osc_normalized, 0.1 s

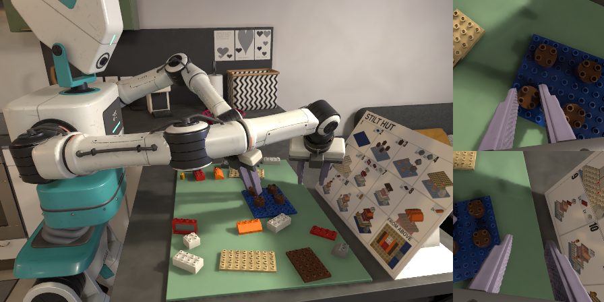R 685 -109 1010, 17 50 -85, 95 -32 0, 47. L 542 -4 937, 31 22 -93, 56 -83 0, 30. Base. Camera 353 -867 1415, 11 92 -37, 99 -13 -2

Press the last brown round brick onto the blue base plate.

[0.000, 0.000, 0.000, 0.000, 0.000, 0.000, 0.26, 0.002, 0.006, 0.000, 0.000, 0.000, 0.000, 0.32, 0.000, 0.000, 0.000]
